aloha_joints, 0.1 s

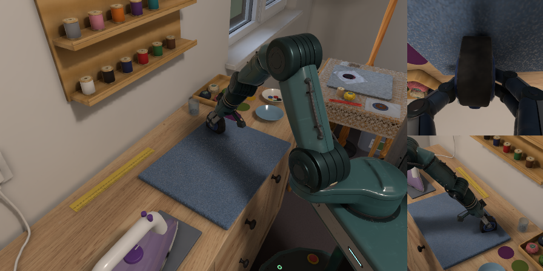R joints 14 65 28 110 24 10 -132, 301 -458 64, 18 -51 -84, 87 48 -10, 27, tips 0 -20 121, 10 21 123, -10 20 123. Torso joints 593. Camera 551 357 649, -19 -77 -61, -97 24 0
[0.242, 1.127, 0.485, 1.928, 0.424, 0.181, -2.299, 0.25, 0.000, -0.020, 0.121, 0.010, 0.021, 0.123, -0.010, 0.020, 0.123, 0.593]

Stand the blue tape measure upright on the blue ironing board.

[0.242, 1.127, 0.483, 1.929, 0.423, 0.181, -2.298, 0.26, 0.000, -0.021, 0.121, 0.010, 0.022, 0.123, -0.010, 0.021, 0.123, 0.593]
